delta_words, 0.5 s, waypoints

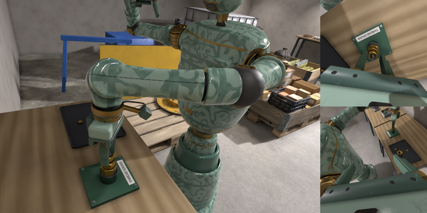R -58 88 928, 31 62 -72, -93 4 -37, 110. L -86 377 378, 0 100 -1, -11 -1 -99, 36. Camera 476, 6 50 86, 99 -13 0

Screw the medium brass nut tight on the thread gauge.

R right 0 L cw 29 close 21
